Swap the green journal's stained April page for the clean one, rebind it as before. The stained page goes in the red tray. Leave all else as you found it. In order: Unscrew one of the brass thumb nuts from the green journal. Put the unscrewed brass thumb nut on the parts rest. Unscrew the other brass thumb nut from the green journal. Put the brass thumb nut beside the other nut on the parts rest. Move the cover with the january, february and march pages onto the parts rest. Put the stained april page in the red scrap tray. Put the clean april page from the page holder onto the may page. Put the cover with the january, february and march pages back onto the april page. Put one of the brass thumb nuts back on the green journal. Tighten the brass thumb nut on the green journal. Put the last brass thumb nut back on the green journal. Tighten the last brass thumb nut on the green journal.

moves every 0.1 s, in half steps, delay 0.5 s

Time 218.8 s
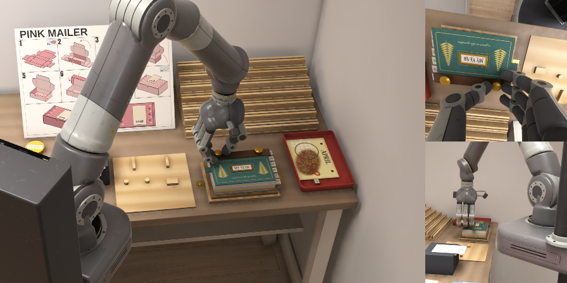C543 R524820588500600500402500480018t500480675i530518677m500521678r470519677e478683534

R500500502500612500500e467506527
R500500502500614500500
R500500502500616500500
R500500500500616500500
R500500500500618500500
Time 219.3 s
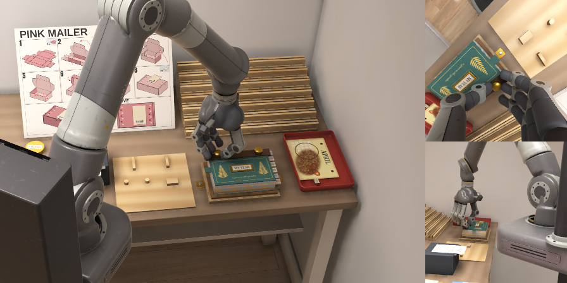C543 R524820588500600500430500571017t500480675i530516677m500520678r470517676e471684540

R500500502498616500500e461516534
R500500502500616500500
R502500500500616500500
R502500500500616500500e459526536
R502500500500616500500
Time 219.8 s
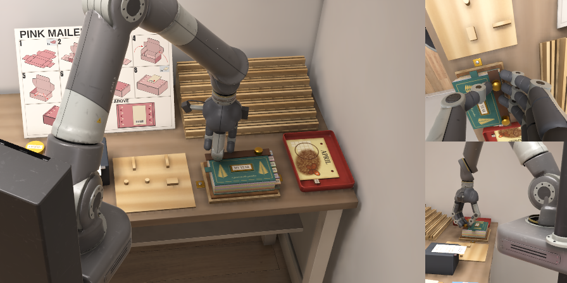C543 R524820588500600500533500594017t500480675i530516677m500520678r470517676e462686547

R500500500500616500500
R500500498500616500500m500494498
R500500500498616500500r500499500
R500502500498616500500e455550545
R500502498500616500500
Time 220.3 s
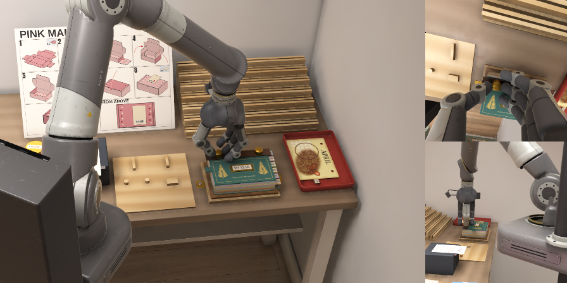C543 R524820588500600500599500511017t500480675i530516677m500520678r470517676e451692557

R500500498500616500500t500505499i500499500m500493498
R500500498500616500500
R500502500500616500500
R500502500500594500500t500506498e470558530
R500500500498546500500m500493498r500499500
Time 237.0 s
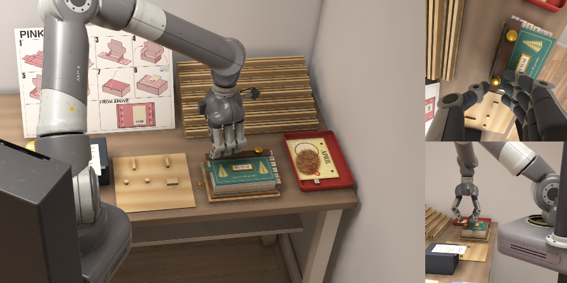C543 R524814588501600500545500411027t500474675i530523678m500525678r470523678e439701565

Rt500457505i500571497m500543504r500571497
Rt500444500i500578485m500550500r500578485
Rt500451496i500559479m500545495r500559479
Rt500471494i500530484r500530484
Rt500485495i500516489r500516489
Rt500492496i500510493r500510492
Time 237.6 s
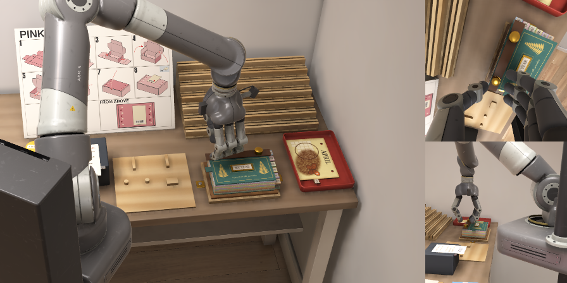C543 R524814588500600500546500411050t500464679i530544683m500537682r470545683e439701565

Rt500497498i500508493m500500499r500508493
R500500500500484502500t500507499m500491499r500505496
R500500500500462502500t500512500m500489500
R500500500500452500500t500511500m500489500
R500500500500450498500t500509499m500489499
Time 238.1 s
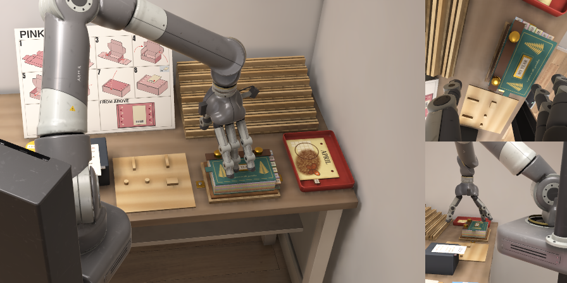C543 R524814588500600500546500411152t500411677i530618662m500589679r470618662e439701565

R500500500500450500500t500507499m500489499
R500500500500448500500t500506500m500489500
R500498500500448500500t500506500m500488500
R498500500500450500500t500507500m500487500e515486487
R500500498500450500500t500508500m500488500
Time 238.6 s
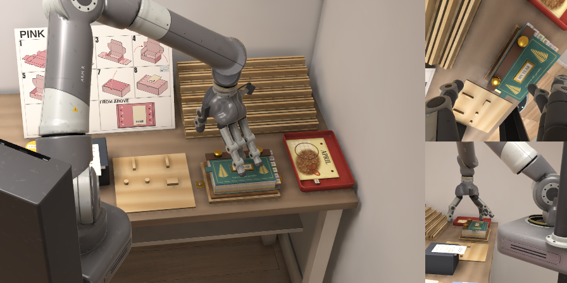C543 R524815588500600500569500427133t500420676i530619662m500577679r470625657e443696561

R500500500500450500500t500509500m500488500
R500498500500450500500t500509500m500488500
R500500500500450500500t500509500m500488500
R502500500500450500500t500509500m500488500
R500500500500450500500t500510500m500488500
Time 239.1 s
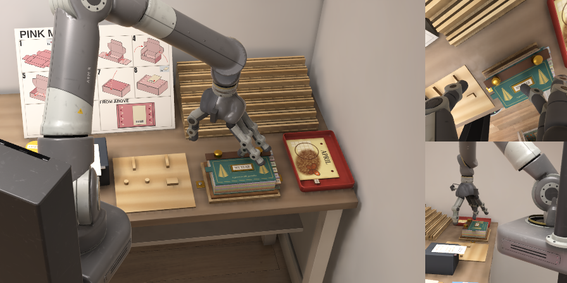C543 R524815588500600500595500470105t500430676i530619662m500558678r470625657e448692556

R500498500500450500500t500510500m500488500
R500500500500450500500t500509500m500488500
R500500500500450500500t500511500m500495500
R500500500500450500500t500512500m500495500
R500500500500450500500t500512500e512496491
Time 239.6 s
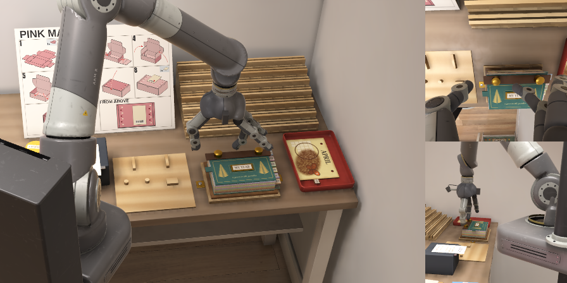C543 R524815588500600500598500519076t500441676i530619662m500541678r470625657e453688551

R500500500500450500500t500512500
R500500500500450500500t500513499
R500498498500450500500t500504499i500505496m500494499r500499501
R500500500500450500500t500502499i500505495m500499500r500500499
R500500500500450500500t500502499m500498499r500499500
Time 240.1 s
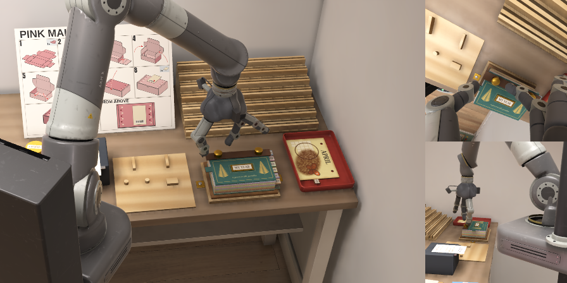C543 R524815588500600500577500563050t500456676i530619662m500529678r470625657e457685547

R500502500500450500500t500509498i500501499m500491497r500496503
R500506500500450500500t500504500i500504496m500502500r500501499
R500514500500450500500t500502500i500504496m500497500r500500501
R500518500500450500500t500499501i500503497m500506502r500502498
R500522500500450500500
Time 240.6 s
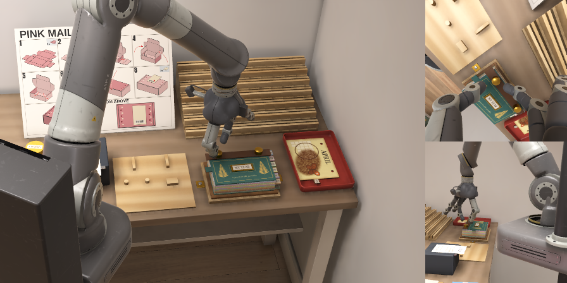C543 R524815588500600500538500593035t500466676i530621661m500525678r470624657e461683544

R500522500500448500500t500500501i500506494e515508506
R498518500500448500500r500504496
R500512500500450500500r500505496
R500506500500466500500
Rr500504496
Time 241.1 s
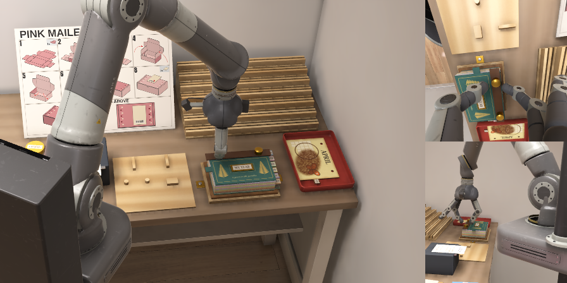C543 R524818589500600500489500599030t500471675i530618663m500524677r470624658e467684542

R500502502500498500500r500501499
hold
Rt500501500m500499500
Rt500505500m500495500
hold
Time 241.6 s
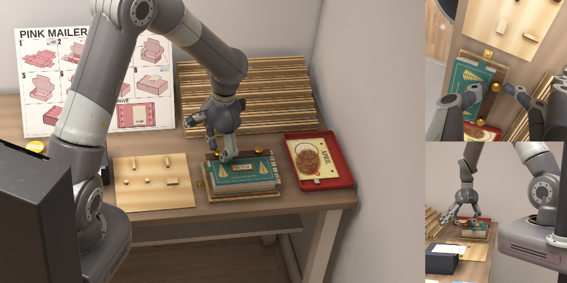C543 R524821588500600500451500587032t500471676i530619662m500526678r470624658e469684542

Rm500495500
Rt500505500m500495500
Rt500505500m500495500
Rt500505500m500499500
Rt500505500
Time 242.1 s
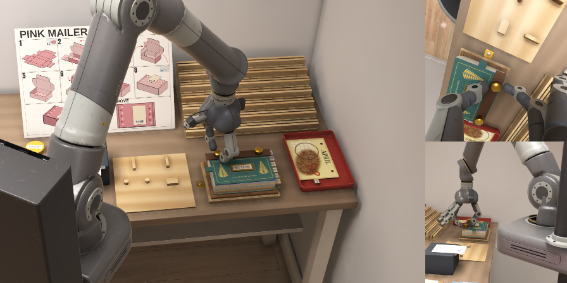C543 R524821588500600500450501587027t500473676i530619662m500523678r470624657e469684542

Rt500501499m500497499
Rt500509497i500504497m500484494r500497503
Rt500516493i500499500m500472488r500493506
Rt500521491i500495504m500466484r500493506
Rt500521491i500492506m500468484r500492506
R500502500500516500500i500492506r500492506
R500502500500536500500i500492505r500492506
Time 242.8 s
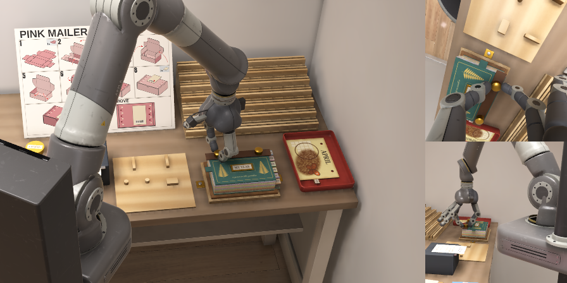C543 R524821588500600500450501587019t500477676i530619662m500520678r470624657e469684542

R500502500502546500500i500492505r500492505
R500502500502550500500i500492505r500492505
R498502500500550500500i500492505r500494504
R498502500500550502500i500493504r500493504
R498502500501550502500
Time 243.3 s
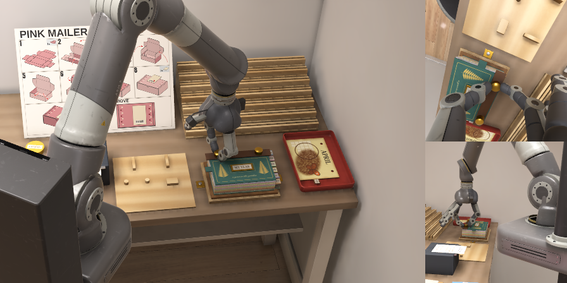C543 R524821589500600499457501590015t500479675i530612667m500517678r470614666e468685543

R498502501502550500500r500497501
R498502501500536500500i500498501r500497501
hold
Rr500496502
Ri500499500r500496502
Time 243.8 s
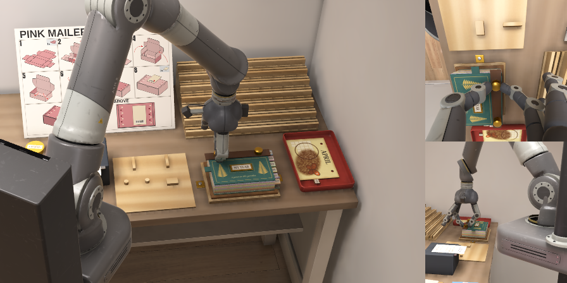C543 R525821588500600500501500600015t500480675i530601674m500517678r470603673e466686545

R496502501t500518493i500499500m500471486
Rt500508497m500486495r500499500
Rt500499500i500501500m500500501r500503499
Rt500498500m500502500
Rt500497500m500503500
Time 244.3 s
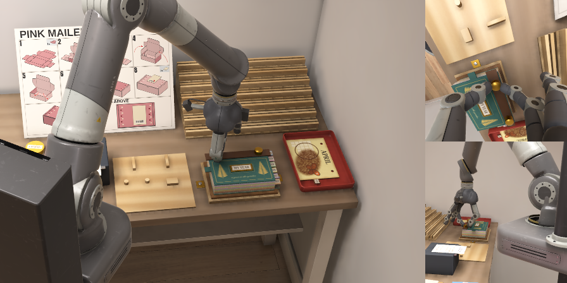C543 R525821588500600500521500598015t500479675i530598675m500517677r470598675e465686546

Rt500497500m500504500
Rt500493501i500510494m500507500r500509494
Rt500492501i500515491r500514491
Rt500491501i500515490r500516490
Rt500491501i500514490r500515489
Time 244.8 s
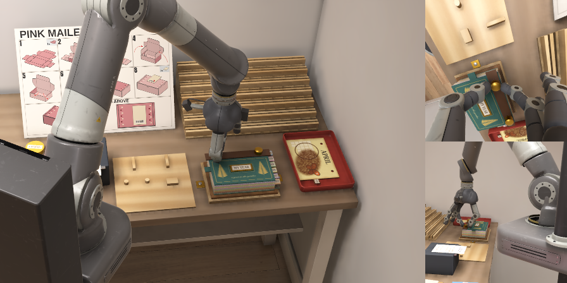C543 R524821588500600500521500598019t500477675i530599675m500520678r470599675e464686546

Rt500492501i500512491r500512491
R510496500500494500500i500510492r500509493
R522488503500484500500t500495501
R550488507502462500500t500502501
R581492513502438500500t500505500e554522506
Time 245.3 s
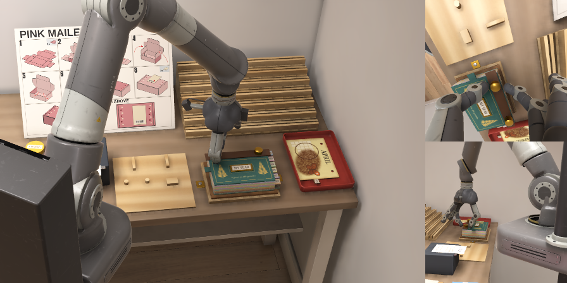C543 R524821589500600500521500598033t500470675i530614665m500527678r470615665e464686546

R595500516500428500500r500501499e566532509
R592504517500430500500e571534504
R569506512500446500500t500502500
R542512506500466498500r500502498
R518512504502484499500
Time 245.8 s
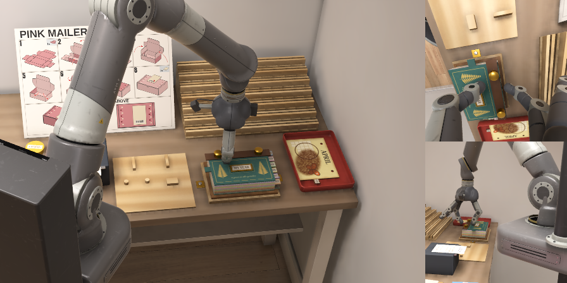C543 R535819590500600500492500600036t500467676i530623658m500527678r470623658e471688547

R506504501
Rr500503497
hold
hold
Rt500501500m500498500r500502498
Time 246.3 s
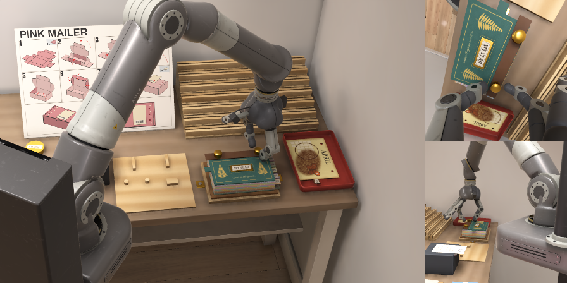C543 R551821593500600500451500587033t500470676i530623658m500527678r470623659e484695547

Rt500505500m500495500
hold
Rm500495500
Rt500505500m500495500
Rt500505500m500495500
Rt500505500m500500499
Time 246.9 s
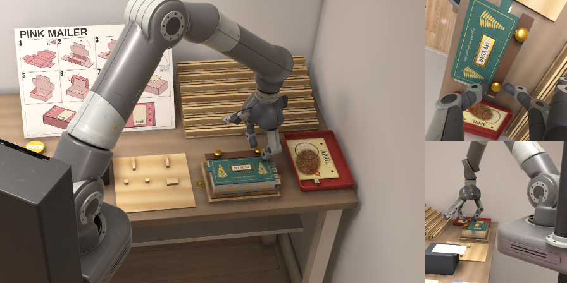C543 R551821593500600500450500587030t500472676i530623658m500525678r470622660e485695547

Rt500505500m500501499
Rt500505500
Rt500505500
Rt500502499m500497499
Rt500509496i500499501m500484494r500501499
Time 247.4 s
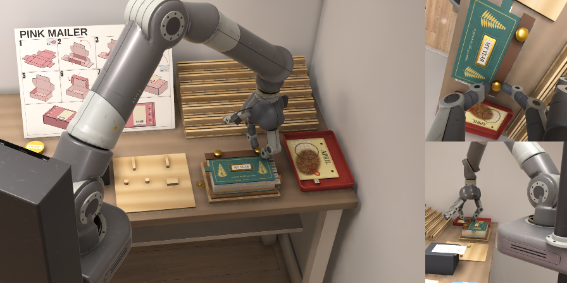C543 R552821593500600500450500587020t500478676i530623658m500521678r470622660e485695547

Rt500517492i500495504m500472488r500497503
Rt500521490i500491507m500468485r500493505
R496502501500502500500t500520491i500491507r500492506
R496502501500516500500i500492506m500470486r500492506
R496502501500534500500i500492505r500492505
R496502501500546500500i500492505r500492505
R496502501502550500500i500492505r500493504
R496502501501550502500i500492505r500492504
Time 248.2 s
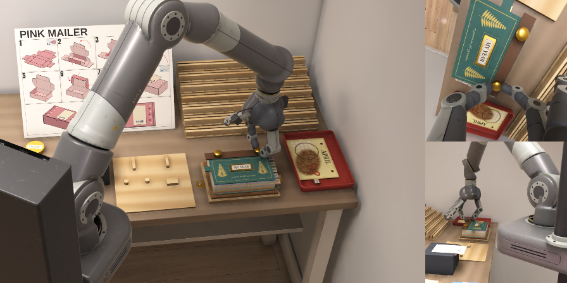C543 R552821593500600500451500587015t500481675i530617664m500520677r470616664e484695548

R495502503500548502500
R495502503500548500500i500495502r500494503
R493502503502550500500r500494503
R493502503502536500500i500498501
R493502504i500496502
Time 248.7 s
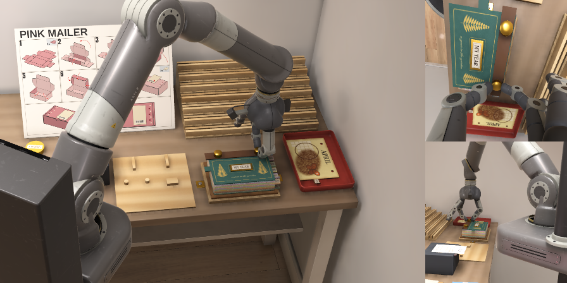C543 R552821593501600500484500599015t500481675i530605671m500519677r470605671e482696550

hold
hold
Rt500513495i500499500m500480492
Rt500503499i500501499m500495499
Rt500499500i500502499m500501500
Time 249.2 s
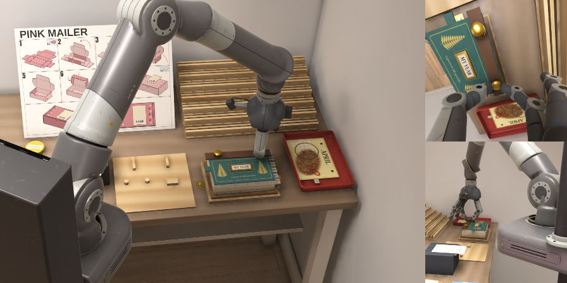C543 R552821593500600500520500598014t500481675i530599675m500519677r470596676e480697552

Rt500498500m500503500
Rt500497500m500504500
Rt500494500i500504498m500506500r500504498
Rt500486500i500515492m500511500r500516491
Rt500484500i500517490r500519489
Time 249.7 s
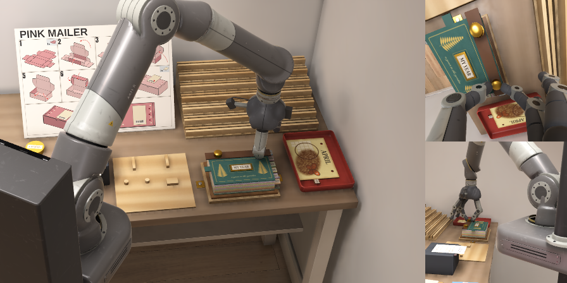C543 R552821593500600500520500598016t500479675i530596676m500519677r470595676e480697552

R498502500t500484501i500516489m500507501r500519488
Rt500488501i500512491r500515489
R498498500t500491501i500511491r500510492
R498488500t500494501r500506495e491498502
R499470498500500500500t500502500r500503497
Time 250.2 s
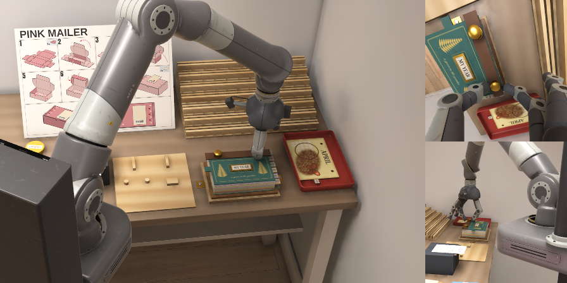C543 R551821593500600500521500598037t500469675i530609669m500530677r470608669e480697553

R496444493500494500500t500506500i500502498r500502498
R489424485500484500500t500507500
R481414477500472500500
R476412472500464500500
R474418469498464501500
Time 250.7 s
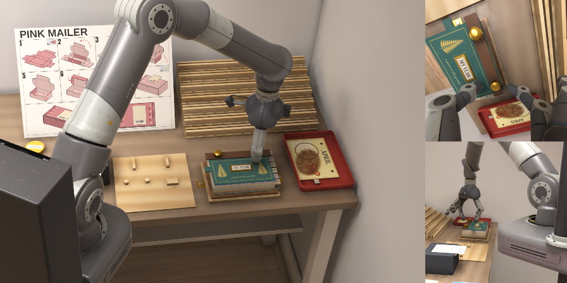C543 R551818593500600500521500598052t500458676i530623658m500533678r470623658e478696552

R480430473498468501500
R486452482500478502500
R492472490500488502500
R497490495
hold
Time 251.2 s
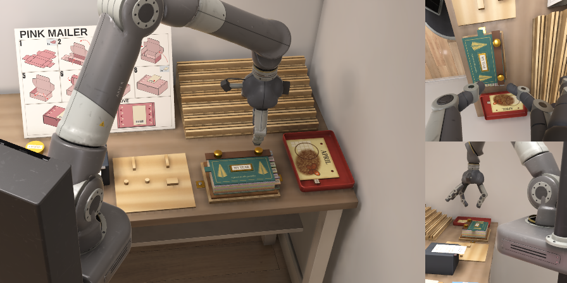C543 R546796587501600500495500600045t500464676i530624657m500533678r470624657e471683538

R500500500498500500500
R500500500
hold
hold
hold
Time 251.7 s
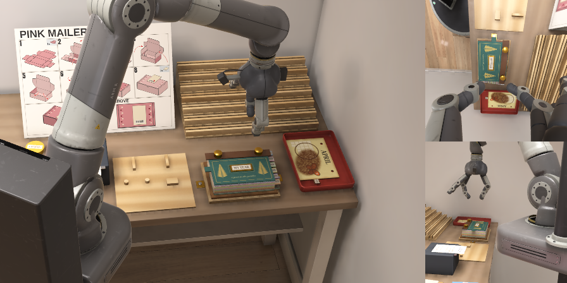C543 R544789584500600500483500599045t500464676i530624657m500533678r470624657e469679533

hold
hold
hold
hold
hold
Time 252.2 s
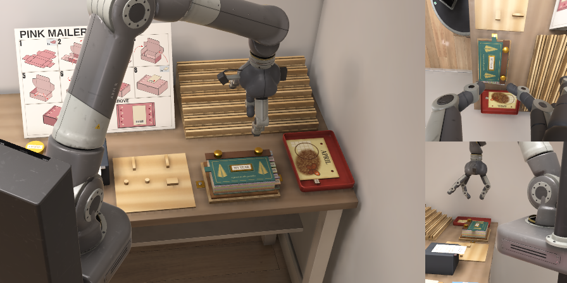C543 R544789584500600500483500599045t500464676i530624657m500533678r470624657e469679533

hold
hold
hold
hold
hold
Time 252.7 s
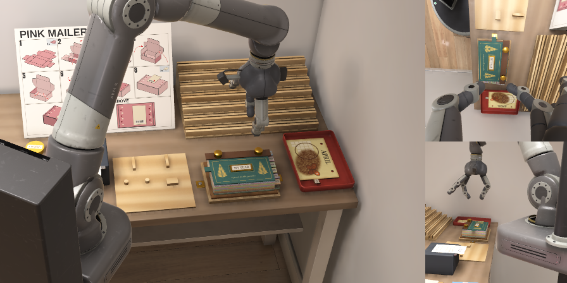C543 R544789584500600500483500599045t500464676i530624657m500533678r470624657e469679533

done
